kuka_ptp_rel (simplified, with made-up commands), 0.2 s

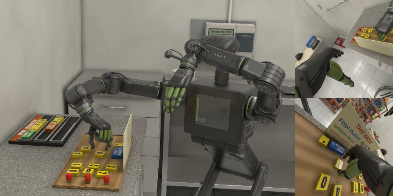R joints 106 44 -106 60 141 -85 -98, 549 -262 48, 17 7 -98, -32 95 1, 27, tips 15 17 124, 15 75 125, 6 44 74, -10 40 66, -21 39 59. L joints 128 16 -83 95 92 -97 79, 427 -8 237, 0 0 -100, -100 0 0, 96, tips 15 12 123, 21 -106 124, 4 -106 125, -13 -107 122, -28 -104 102. Torso joints 277. Base. Camera 1713 714 671, -81 -53 -27, -55 83 3

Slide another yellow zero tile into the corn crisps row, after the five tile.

R: PTP_REL {A1 -0.63, A2 -0.70, A3 0.18, A4 -0.87, A5 0.11, A6 -0.55, A7 -0.87}
R: GRIP(27.5)
